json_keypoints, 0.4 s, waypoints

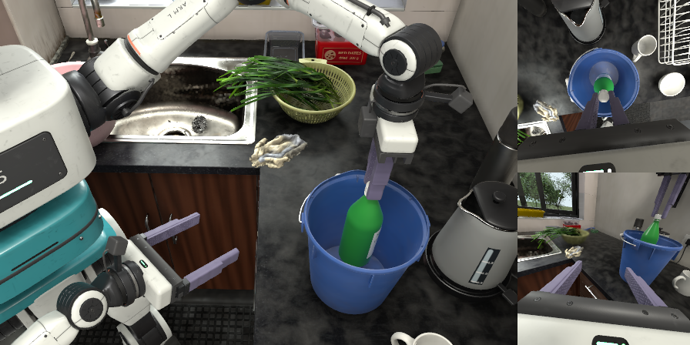R 280 263 175, 0 97 -26, 100 0 0, 104. L 464 480 306, 0 0 -100, 70 -72 0, 25. Camera 706 -15 889, -50 47 -73, 69 73 0
{"right": {"points": [280.5, 147.0, 206.7, 218.1, 262.7, 175.6, 342.0, 263.0, 175.2]}, "left": {"points": [464.8, 480.7, 426.1, 479.9, 464.5, 306.1, 448.9, 496.5, 306.2]}}

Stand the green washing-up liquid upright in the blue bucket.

{"right": {"points": [280.2, 146.6, 206.9, 217.9, 262.3, 175.8, 341.7, 262.7, 175.5]}, "left": {"points": [465.6, 481.3, 359.0, 477.8, 468.5, 239.0, 453.7, 493.5, 238.9]}}
